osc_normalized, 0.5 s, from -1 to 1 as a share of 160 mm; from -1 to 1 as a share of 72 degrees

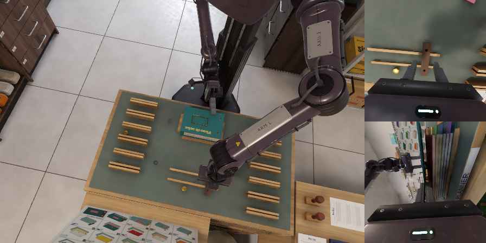R 308 167 65, 74 67 -8, -7 -4 -100, 2. L 535 332 54, 0 0 -100, -49 87 0, 42. Base. Camera 770 323 988, -34 -22 -91, -65 76 6

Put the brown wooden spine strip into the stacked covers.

[0.000, 0.002, -0.001, 0.000, 0.003, 0.000, 1.00, 0.003, -0.001, -0.118, 0.000, 0.000, 0.000, 0.24, 0.000, 0.000, 0.000]
